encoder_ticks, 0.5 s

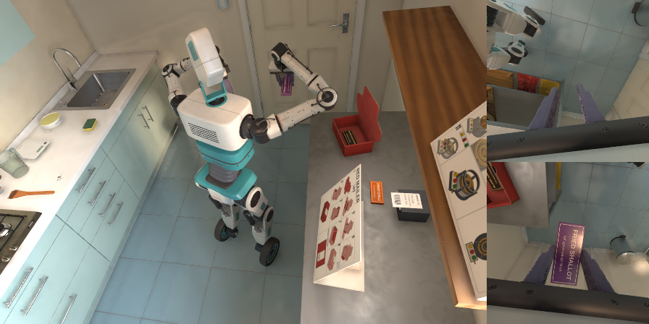R joints 107 46 -66 115 98 -103 51, 435 -162 331, 37 13 -92, -34 94 -1, 54. L joints 94 55 -69 121 103 -100 24, 387 191 226, 10 -14 -98, 71 70 -3, 40. Torso joints 389. Base. Camera -754 -861 1279, 49 47 -73, 54 -82 -17
3261,2570,1300,3354,3162,874,2629,54,3118,2669,1268,3421,3219,910,2317,40,389,0,0,2048

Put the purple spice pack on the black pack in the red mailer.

3261,2569,1300,3353,3162,873,2629,50,3118,2670,1268,3423,3218,910,2318,40,389,64,-10,1838
